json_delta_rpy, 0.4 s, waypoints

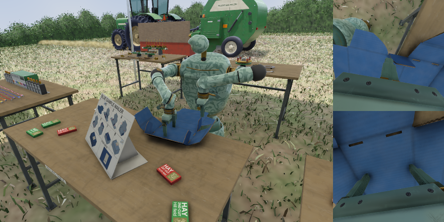R 623 -18 15, 0 0 -100, -100 -7 0, 110. L 463 132 84, -1 0 -100, 100 6 -1, 0. Base. Camera 1502 523 623, -77 -49 -42, -52 85 -4

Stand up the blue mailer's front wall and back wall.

{"right": {"position": {"x": 0.4, "y": 0.0, "z": -7.7}, "rotation": {"roll": -0.1, "pitch": 0.0, "yaw": -0.2}}, "left": {"position": {"x": 11.3, "y": 0.5, "z": -1.6}, "rotation": {"roll": 0.1, "pitch": 0.6, "yaw": 0.5}}, "base": {"forward": 0.0, "left": -0.1, "turn_left": 0.0}}
